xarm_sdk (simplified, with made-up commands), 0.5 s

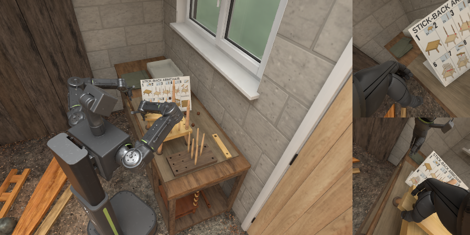R 476 142 206, 0 0 -100, 70 71 0, 23, tips 12 14 104, 13 62 105, 5 37 52, -9 36 47, -18 35 42. L 575 374 218, 6 -20 -98, -71 -70 10, 52, tips 13 -7 104, 17 -72 105, 3 -72 105, -10 -72 102, -23 -74 92. Base. Camera -284 -703 1243, 59 43 -68, 60 -80 2
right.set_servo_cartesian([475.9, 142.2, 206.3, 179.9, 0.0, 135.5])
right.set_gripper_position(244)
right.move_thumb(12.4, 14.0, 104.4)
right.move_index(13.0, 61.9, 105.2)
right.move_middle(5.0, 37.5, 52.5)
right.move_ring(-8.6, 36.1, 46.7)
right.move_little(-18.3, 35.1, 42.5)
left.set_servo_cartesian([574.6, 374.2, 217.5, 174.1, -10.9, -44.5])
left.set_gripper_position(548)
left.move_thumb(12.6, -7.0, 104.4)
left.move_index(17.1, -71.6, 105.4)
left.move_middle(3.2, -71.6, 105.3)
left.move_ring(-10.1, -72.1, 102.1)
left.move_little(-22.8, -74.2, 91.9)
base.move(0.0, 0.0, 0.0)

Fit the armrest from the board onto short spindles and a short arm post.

right.set_servo_cartesian([474.1, 144.3, 188.1, 179.9, -0.1, 135.5])
right.set_gripper_position(86)
right.move_thumb(12.9, 23.7, 102.9)
right.move_index(14.0, 52.6, 103.3)
right.move_middle(5.0, 37.5, 53.2)
right.move_ring(-8.8, 36.3, 46.4)
right.move_little(-18.0, 35.1, 42.5)
left.set_servo_cartesian([574.7, 374.2, 217.4, 174.1, -10.8, -44.5])
left.set_gripper_position(551)
left.move_thumb(12.6, -6.8, 104.4)
left.move_index(17.1, -71.8, 105.4)
left.move_middle(3.3, -72.0, 105.3)
left.move_ring(-10.1, -72.3, 102.2)
base.move(0.0, -0.3, 0.0)
